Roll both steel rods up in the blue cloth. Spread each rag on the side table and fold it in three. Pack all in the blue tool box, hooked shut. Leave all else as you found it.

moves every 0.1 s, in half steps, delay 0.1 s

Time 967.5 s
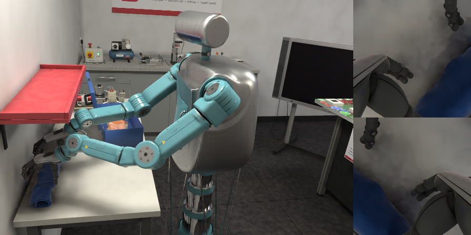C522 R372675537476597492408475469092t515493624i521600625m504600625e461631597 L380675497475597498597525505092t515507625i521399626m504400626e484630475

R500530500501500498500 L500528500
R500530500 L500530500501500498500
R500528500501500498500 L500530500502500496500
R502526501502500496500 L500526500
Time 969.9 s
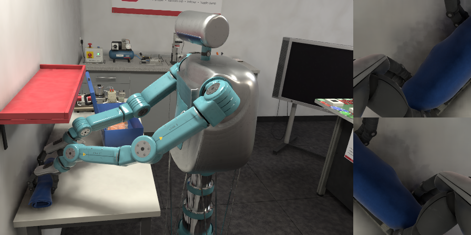C522 R372687537483598494407482468050t515512625i521578626m504577626e460629591 L380687497482598498598518505047t515486625i521423626m504426626e481628480

Lt501476496i499516496m500509497
Rt501522496i499484497m500491498 L502500501m500509497
Rt501522496i499484497m500491498 Lt501478496i499515497m500509498
Li500515497
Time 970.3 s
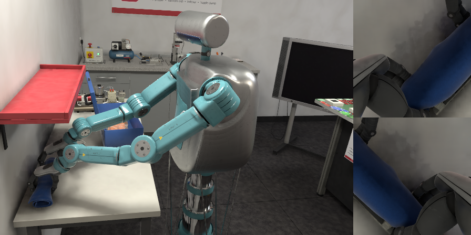C522 R372687538483598494407482468043t515517624i521575625m504574625e460629591 L380687497483599499598517505040t515483624i521427625m504429625e481628480

hold
Rm501492498 Lt502478496i500516497
Lm500509497
R500496500 L502496501i499516496
R502494501 L502494501t502477496
hold
Rt502523495i499484497m500492498
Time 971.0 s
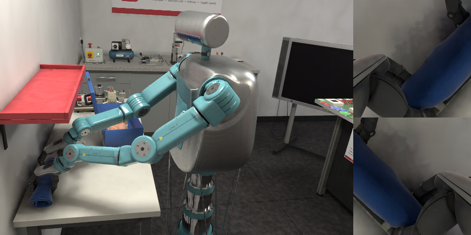C522 R372687537483598494407482468043t515516624i521575625m504573625e460629591 L380687497483598499598517505040t515484624i521428626m504430625e482628480

hold
Li500516496
hold
hold
hold
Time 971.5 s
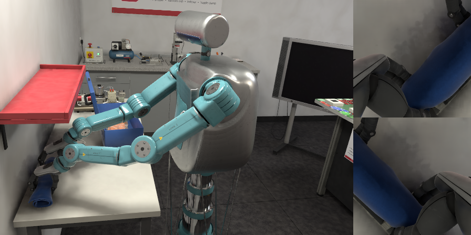C522 R373687538483598494407482468042t515516624i521575626m504573625e460629592 L380687497483599499598517505040t515484624i521428626m504430625e481628480

R500492500 L500492500
R500488500 L502488501499500502500
R503482499 L502482501
R504478500 L502478501
R504474500 L502472501
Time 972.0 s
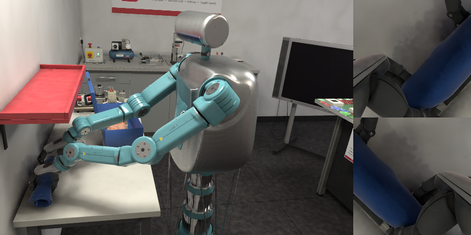C522 R373686537483598494407482468042t515516624i521574626m504573625e460629592 L381686497482598499598518505040t515484624i521428626m504430625e482629479

R506472501 L505472502
R509470500501500498500 L510468502
R513470501 L512470503
R513474501 L510476502
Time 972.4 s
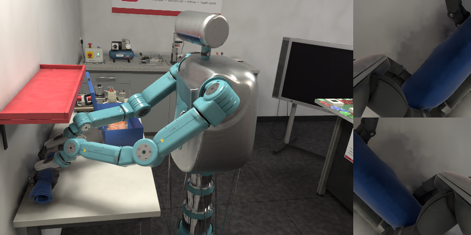C522 R374681538483598494407482468042t515516624i521574626m504573625e460630595 L382681497482598499598518505040t515484624i521428626m504430625e483630477

R510482502 L509482504
R506486501 L507484503
R506490501 L506488501
hold
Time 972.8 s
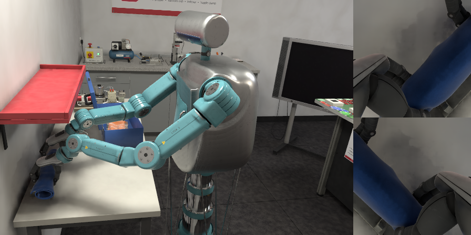C522 R375677538483598494407482468042t515516624i521574626m504573625e461631597 L383677498482598499598518505040t515484624i521428626m504430625e485631475

hold
R502496501 L501496503
hold
hold
hold
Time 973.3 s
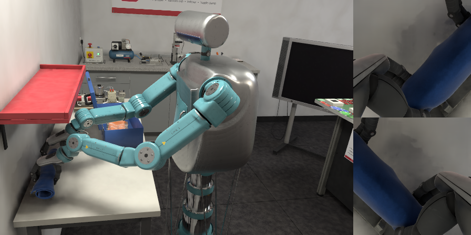C522 R376677538483598494407482468042t515516624i521574626m504573625e461632597 L384677498482598499598518505040t515484624i521428626m504430625e485631475

R503496499 L502496501
hold
R503498499
L501496503
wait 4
Li500515496
hold
hold
hold
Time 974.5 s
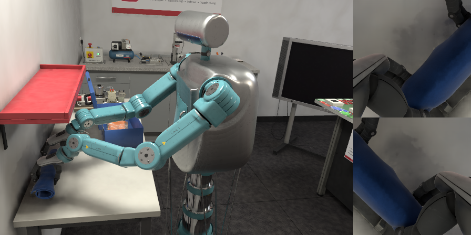C522 R376677538483598494407482468042t515516624i520574626m504573625e461632597 L384677498482598499598518505040t515484624i521428626m504430625e485631475

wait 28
R511492500 L512494503
R523490502 L522492505
R535490505 L535490509e523518477
R545488507 L543488510502502501500
